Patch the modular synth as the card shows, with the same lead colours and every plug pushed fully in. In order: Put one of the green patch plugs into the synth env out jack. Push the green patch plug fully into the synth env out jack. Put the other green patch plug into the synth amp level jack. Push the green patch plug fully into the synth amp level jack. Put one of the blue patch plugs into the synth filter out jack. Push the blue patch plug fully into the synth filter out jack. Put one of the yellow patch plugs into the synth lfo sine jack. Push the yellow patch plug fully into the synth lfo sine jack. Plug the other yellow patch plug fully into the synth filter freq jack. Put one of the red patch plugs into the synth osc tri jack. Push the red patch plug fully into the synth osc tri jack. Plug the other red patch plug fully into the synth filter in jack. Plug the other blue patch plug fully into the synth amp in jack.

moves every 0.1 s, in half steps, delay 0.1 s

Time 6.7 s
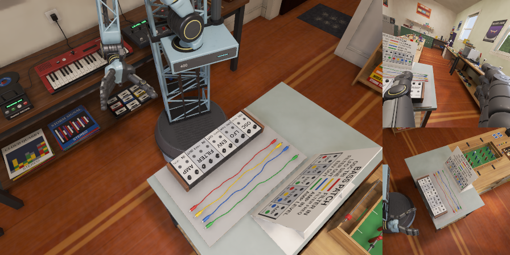C555 R435662397539507408413470461152t500408676i530590678m500590678r470590678e439548482

hold
Ri500503499r500503499
Ri500513494r500513494
Ri500520490r500520490
Ri500528483r500528483
Ri500521485r500521485
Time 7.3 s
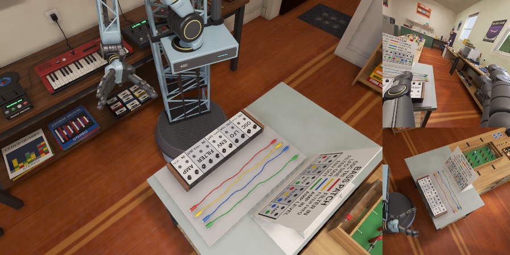C555 R435662397539507408413470461152t500407676i530611668m500590678r470611668e439548482

Ri500511491r500511491
Ri500505496r500505496
hold
Ri500507494r500507494
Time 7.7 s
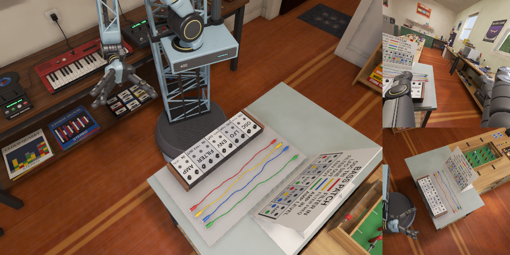C555 R435662397539507408413470461152t500407676i530620661m500590678r470620661e439548482

R492518512t500504500m500497500
R481548531t500507500m500493500
R477554533t500510500m500490500
R485530518t500510499m500490499
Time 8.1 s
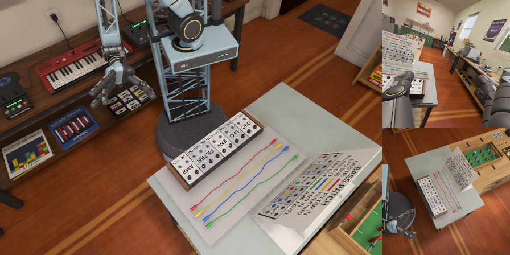C555 R431669402539507408413470461145t500414676i530625657m500583679r470625657e431553480

Rt500510499m500490499
Rt500508500m500490500
Rt500506500m500490500
R500496500t500506500m500489500
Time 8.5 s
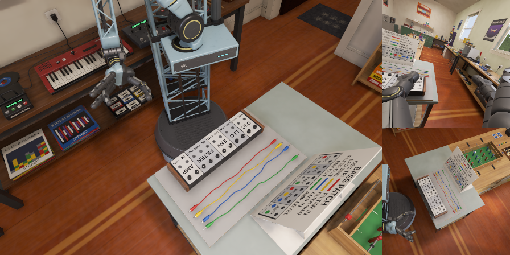C555 R431670402539507408413470461122t500425676i530625657m500570678r470625657e430553479

R502486500t500507500m500489500e500486502
R502472500t500508500m500489500e498472500
R500458500t500508499m500489500e498458500
R500450500t500508500m500489500e506450502
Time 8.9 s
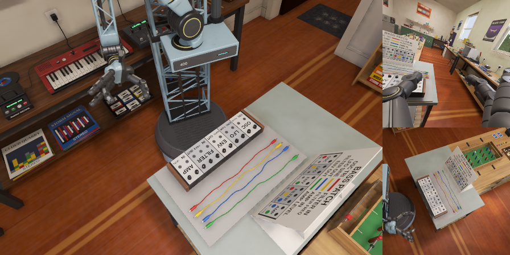C555 R431664402539507408413470461100t500433676i530625657m500556678r470625657e430548480

R500442500t500508499m500488497e512446506
R500448500t500509500m500488492e508450504
R500454500t500510500m500489488e500456500
R500458500t500510500m500490485e496458498
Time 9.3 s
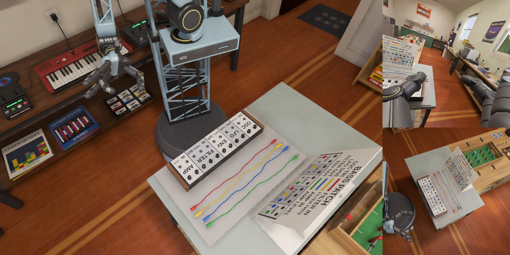C555 R431654402539507408413470461075t500442676i530625657m500540670r470625657e432538481

R500454500t500509500m500490490e500454500
R500454502t500510495m500490495e500456500
R500458500t500511490m500490499e498458498
R500458500t500511485m500489499e498458498
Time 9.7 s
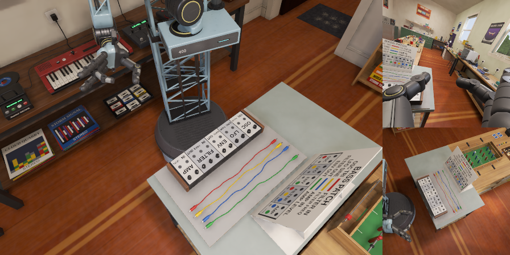C555 R431644402539507408413470461050t500455672i530625657m500528660r470625657e432529481

R500456500t500510486m500495500e498456500
R500456500t500510491m500495500e498456500
R500460500t500508496e494460498
R500468500t500506500e486466494
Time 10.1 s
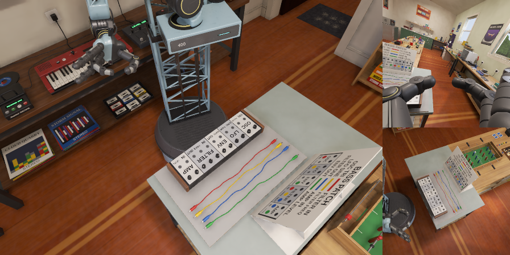C555 R431636402539507408413470461030t500468657i530625657m500521660r470625657e431520480

R500480500t500505501e488478494
Rt500506501
Rt500506500
Rt500505500
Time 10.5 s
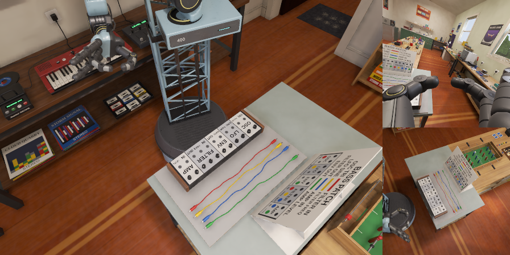C555 R431634402539507408413470461023t500474658i530625657m500520660r470625657e430517480

Rt500501499m500498499
Rt500503498i500498502m500493497r500498502
R502500500t500502500i500500499m500499500r500500499
R504500500t500502499i500499501m500498499r500499501
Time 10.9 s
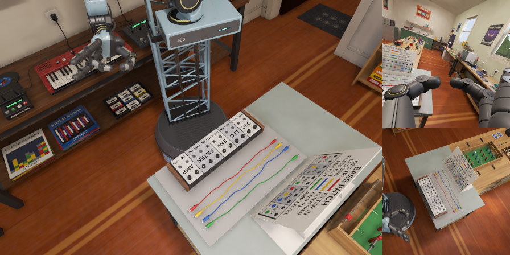C555 R431633402539507408413470461016t500477657i530623658m500516659r470623658e430517480

R508500500502498498500t500501501i500502498m500504502r500502498
R512500500504494496500m500503501
R516500499504492496500
R520500499506490496500
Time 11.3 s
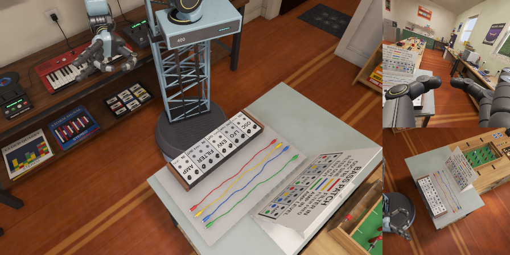C555 R434634402542508410414472458018t500478658i530623659m500519660r470623659e430517479

R526500499508488494500
R532500501510486492500
R536502501510486492500
R538504501512484492500
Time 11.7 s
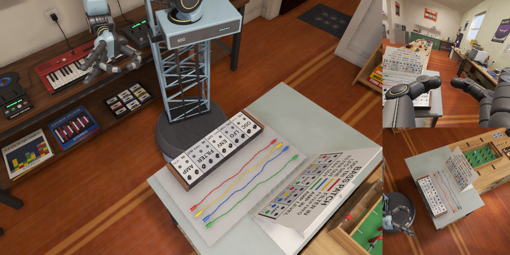C555 R440634402550511414417479448018t500478658i530623659m500519660r470623659e433516479

R542504503514482492500
R544504505518480493500
R548506508520478493500
R548508510522478493500
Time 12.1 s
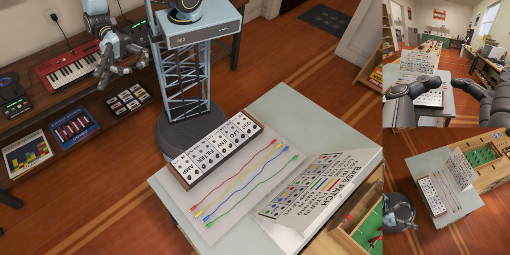C555 R449635403562518424424491436018t500478658i530623659m500519660r470623659e437514478

R550508514524478493500
R548510516526478495500
R549510520526476497500
R547512521528476499500
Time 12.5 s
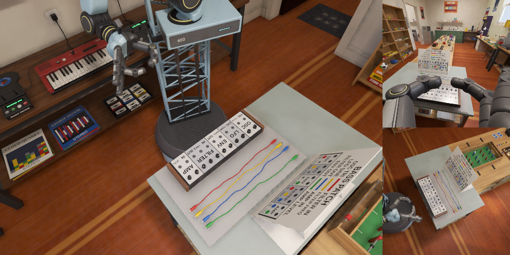C555 R459638407574527438435507425018t500478658i530623659m500519660r470623659e442512477

R543514523532476501500
R541514527534478505500
R537516529534478507500
R533516529536480509500
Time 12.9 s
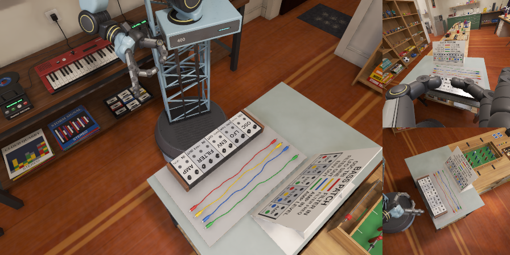C555 R468641413581541458446524419018t500478658i530623659m500519660r470623659e449510477

R525518529536480513500
R521518531536482515500
R515516530535484519500
R507516528535486523500
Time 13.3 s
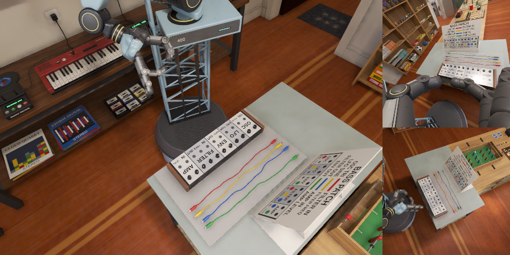C555 R473645419580557481453540421018t500478658i530623659m500519660r470623659e456508478

R501514526533488525500
R497514524531490529500
R489512520529490531500
R484510515525492535500
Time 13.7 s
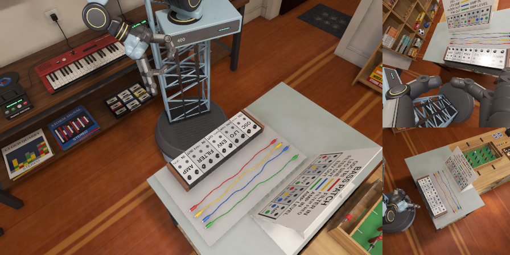C555 R472649425568573501450548428018t500478658i530623659m500519660r470623659e464505480

R478508511523492537500
R474506509521492541500
R470504507517492543500
R464504503513490542500
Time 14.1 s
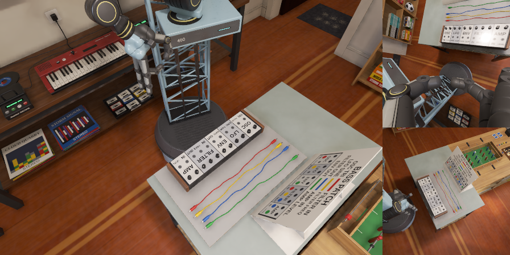C555 R466650427546588515440543432018t500478658i530623659m500519660r470623659e471504484

R462502503509488540500
R460500503507486538500
R458500501505482536500
R458500501505478534500
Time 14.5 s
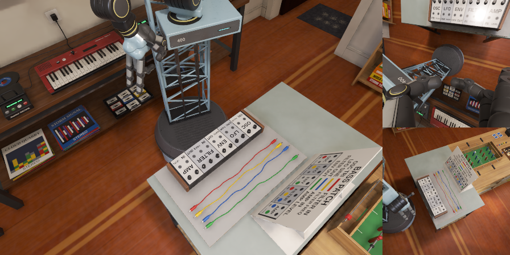C555 R457651428520595523437530429018t500478658i530623659m500519660r470623659e475503486

R458500499505476532500
R458498499503474530500
R458496497503474530500
R460496493501474528500
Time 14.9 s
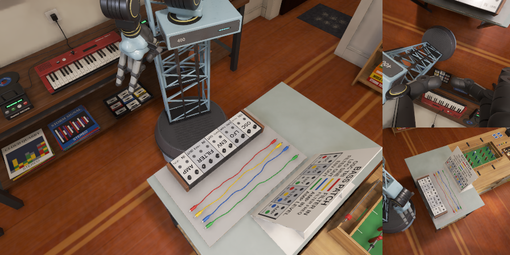C555 R447650427495596526444519419018t500478658i530623659m500519660r470623659e477502487

R462494489501474526500
R464492485501474524500
R467488481501474524500
R471488477499474524500
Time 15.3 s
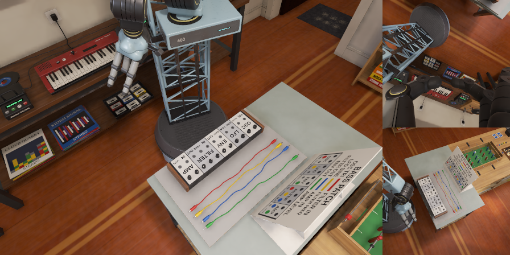C555 R439648424474594524457511411018t500478658i530623659m500519660r470623659e478502487

R475488473497476522500
R477486473497478520500
R479486471497478518500
R483486471497480518500
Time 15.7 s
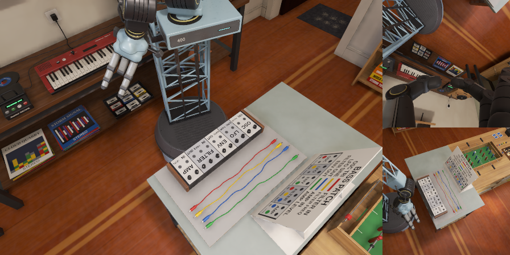C555 R434645418458589517471504405018t500478658i530623659m500519660r470623659e480502486

R487486472497482516500
R489486472497482516500
R491486474496482514500
R493488476496484512500
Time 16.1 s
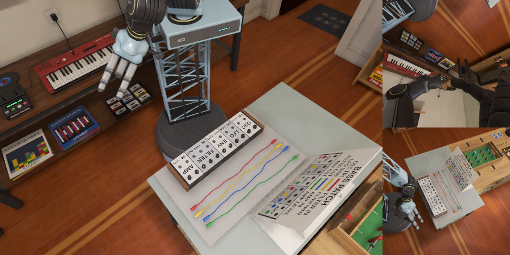C555 R431642412447584509483500402018t500478658i530623659m500519660r470623659e481502486

R495488478496486510500
R497490478498488508500
R497490482498490508500
R496492486498492506500
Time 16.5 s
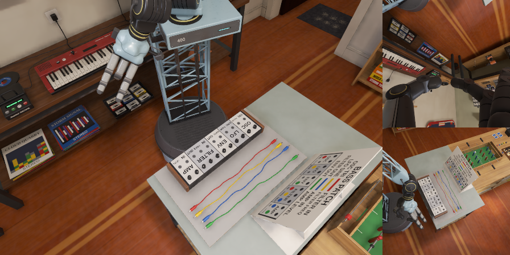C555 R430640407441581503491497400018t500478658i530623659m500519660r470623659e481502486

R498494488498494506500
R500494490498494504500
R500496492
hold
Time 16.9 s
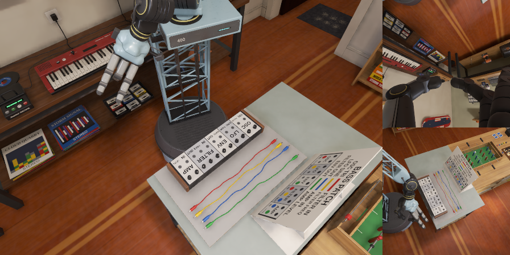C555 R430639405439579499495496400018t500478658i530623659m500519660r470623659e482502487

hold
hold
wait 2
B500500503
B500500508
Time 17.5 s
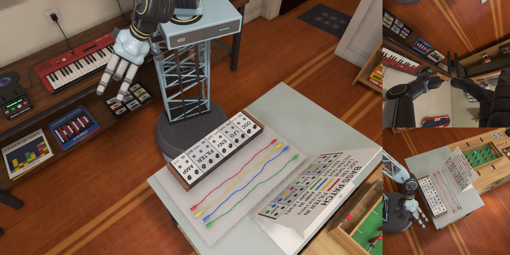C555 R430639405439579499495496400018t500478658i530623659m500519660r470623659e482502487

B499500515
B498500522
B498500530
R502500500 B498500537
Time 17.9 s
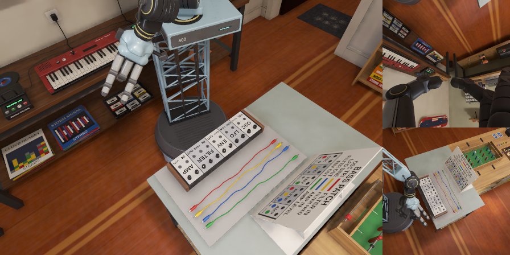C555 R435639403439579497500496400018t500478658i530623659m500519660r470623659e484502487

B498500543
B497500549
B497500555
B497500560
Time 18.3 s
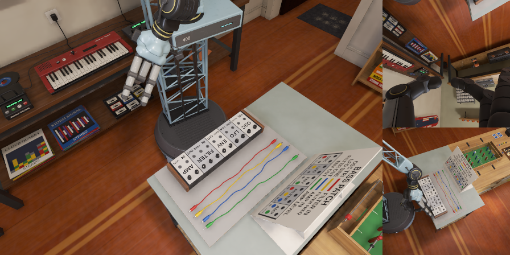C555 R451639399440579489512496401018t500478658i530623659m500519660r470623659e488502489

B497500565
B496500569
R502500501499498502500 B496500573
B496500577
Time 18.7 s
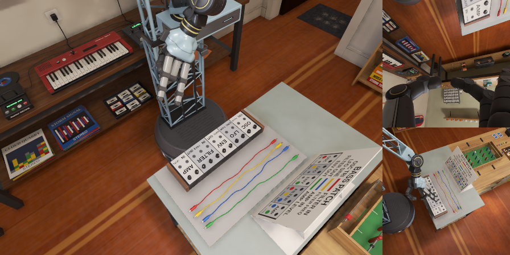C555 R474639397443579478531496405018t500478658i530623659m500519660r470623659e494502492

R502500501500500500500 B496500580
B495500582
B495500584
B495500586
